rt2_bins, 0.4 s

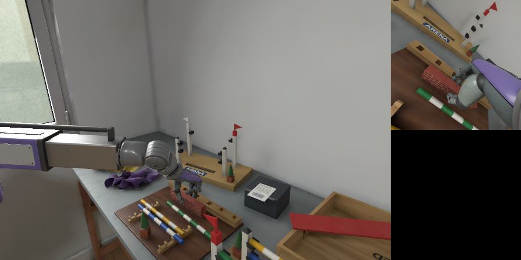R 526 -551 49, -1 0 -100, 98 -20 0, 31, tips 15 25 122, 23 72 123, 6 71 123, -9 31 78, -18 32 70. Base. Camera -5 -992 512, 77 57 -30, 58 -81 -4

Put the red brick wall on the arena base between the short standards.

0 128 127 127 128 128 128 207 128 131 128 128 126 128 128 124 128 128 128 128 128 128 128 128 128 128
